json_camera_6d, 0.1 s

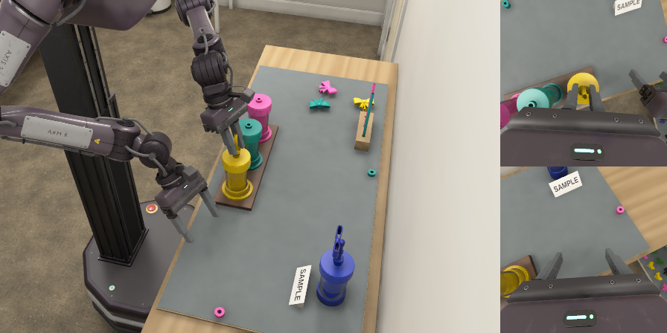R -112 135 1175, 46 82 34, -59 57 -58, 83. L -35 -49 1242, 27 81 51, -61 56 -56, 20. Base. Camera 1823, 1 -71 -71
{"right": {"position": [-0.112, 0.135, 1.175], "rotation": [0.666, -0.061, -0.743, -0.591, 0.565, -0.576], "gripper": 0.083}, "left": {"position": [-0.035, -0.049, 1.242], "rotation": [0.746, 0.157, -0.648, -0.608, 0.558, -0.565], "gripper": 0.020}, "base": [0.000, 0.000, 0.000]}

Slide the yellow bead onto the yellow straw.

{"right": {"position": [-0.112, 0.135, 1.175], "rotation": [0.666, -0.061, -0.743, -0.590, 0.565, -0.576], "gripper": 0.083}, "left": {"position": [-0.035, -0.044, 1.247], "rotation": [0.746, 0.157, -0.647, -0.608, 0.557, -0.566], "gripper": 0.011}, "base": [0.000, 0.000, 0.000]}
